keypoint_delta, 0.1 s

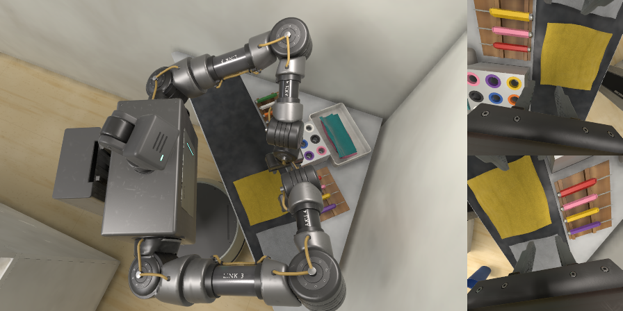R 143 1027 208, 0 100 0, 97 0 26, 40. L 108 1028 337, 0 100 0, -97 0 -26, 40. Base. Camera 1969, -5 93 35, 100 6 0

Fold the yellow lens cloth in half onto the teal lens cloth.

R498502500500499501500499501 L497502501501499499501499500 B500500500
